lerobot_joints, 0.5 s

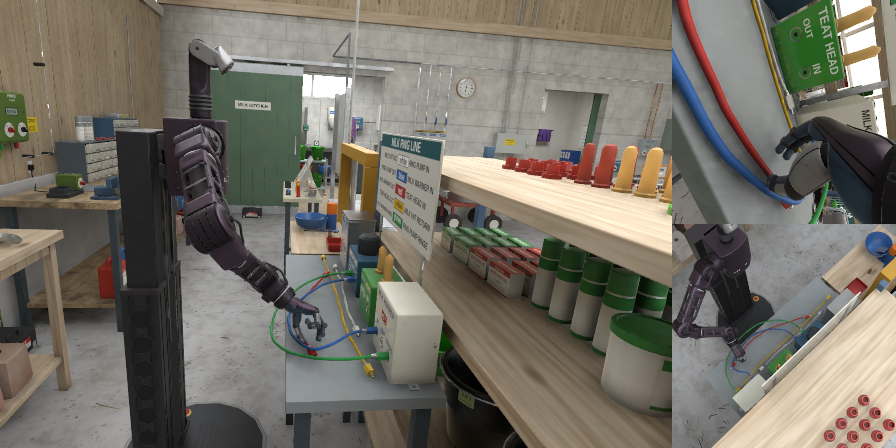R joints 27 63 -88 107 -23 -59 78, 380 -310 870, 20 -45 -87, 97 23 10, 27, tips 12 20 104, 20 59 106, 6 60 105, -8 34 56, -18 33 50. Torso joints 838. Base. Camera 299 -1269 1431, 13 96 -24, 99 -12 6
{"j1.pos": 27.4, "j2.pos": 62.7, "j3.pos": -87.5, "j4.pos": 106.7, "j5.pos": -22.8, "j6.pos": -59.3, "j7.pos": 77.5, "grip.pos": 34, "thumb_x.pos": 12.3, "thumb_y.pos": 19.8, "thumb_z.pos": 103.9, "index_x.pos": 20.2, "index_y.pos": 59.3, "index_z.pos": 105.5, "middle_x.pos": 5.7, "middle_y.pos": 59.6, "middle_z.pos": 105.2, "ring_x.pos": -8.3, "ring_y.pos": 33.5, "ring_z.pos": 55.6, "little_x.pos": -18.2, "little_y.pos": 32.8, "little_z.pos": 49.7, "t1.pos": 838.0, "forward.pos": 0.0, "left.pos": 0.0, "turn_left.pos": 0.0}

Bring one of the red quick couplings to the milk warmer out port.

{"j1.pos": 25.9, "j2.pos": 65.2, "j3.pos": -86.8, "j4.pos": 102.5, "j5.pos": -25.7, "j6.pos": -53.3, "j7.pos": 81.5, "grip.pos": 35, "thumb_x.pos": 12.3, "thumb_y.pos": 18.9, "thumb_z.pos": 104.9, "index_x.pos": 19.4, "index_y.pos": 59.0, "index_z.pos": 104.8, "middle_x.pos": 5.6, "middle_y.pos": 59.6, "middle_z.pos": 105.1, "ring_x.pos": -8.4, "ring_y.pos": 33.6, "ring_z.pos": 55.2, "little_x.pos": -18.0, "little_y.pos": 32.8, "little_z.pos": 49.7, "t1.pos": 838.0, "forward.pos": 0.1, "left.pos": 0.1, "turn_left.pos": 0.0}
